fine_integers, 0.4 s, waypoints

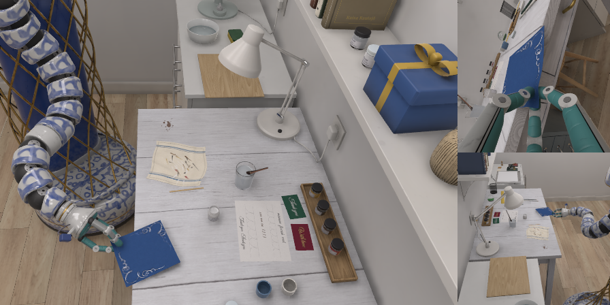R 710 -365 0, 90 25 -35, -33 -9 -94, 0, tips 0 -7 148, 7 6 148, -6 6 148. Camera 1215 -679 994, -35 59 -73, 79 60 10
71006,-36545,-12,-16095,12241,-8494,28,0,-653,14786,709,594,14753,-630,591,14849

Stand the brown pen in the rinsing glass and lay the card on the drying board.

71046,-36587,4619,-15589,11754,-8742,0,0,651,14157,-673,-363,13928,740,-435,13901
